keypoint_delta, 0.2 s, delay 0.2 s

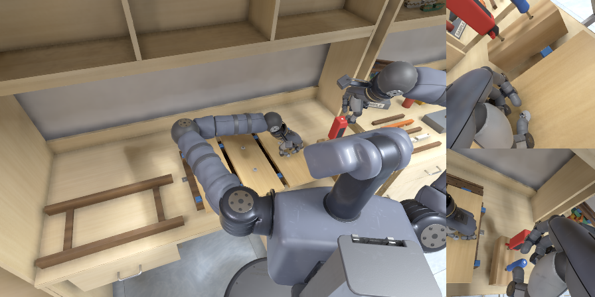R 376 489 601, 0 100 0, 8 0 100, 10, tips 18 29 106, 18 65 108, 6 43 74, -10 40 66, -22 39 59. L 282 786 716, 0 100 0, -94 0 -33, 9, tips 17 -29 106, 18 -63 108, 7 -43 72, -10 -41 63, -21 -40 57. Base. Camera 1624, 0 72 69, 100 -1 0

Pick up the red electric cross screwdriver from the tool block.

R500500500500500504500500495t500500500i500500500m500500500r500500500l501500500 L500496500504500502496500499t501499500i500499500m499500503r500500502l500501502
